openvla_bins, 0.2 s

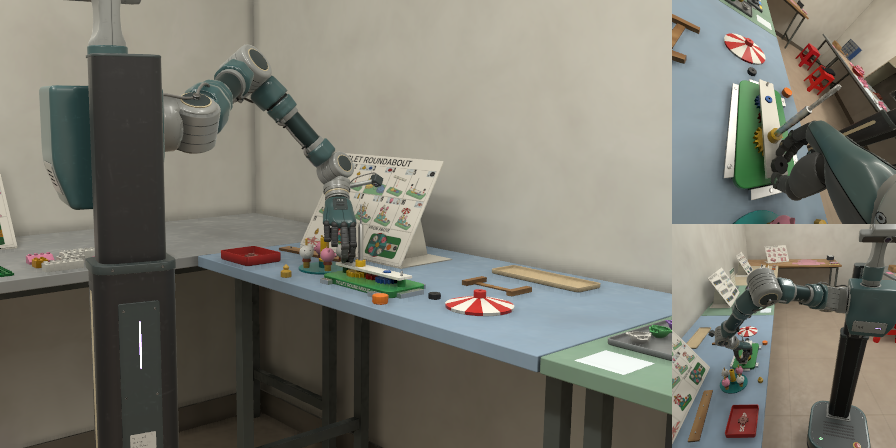R 24 74 1956, 0 99 15, 11 15 -98, 22, tips 15 29 125, 24 66 126, 7 65 126, -10 40 66, -21 40 60. Base. Camera 424, 0 -99 -15

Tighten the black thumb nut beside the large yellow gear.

128 128 127 129 133 129 14 129 133 126 128 126 127 128 125 126 128 128 126 128 128 126 128 128 128
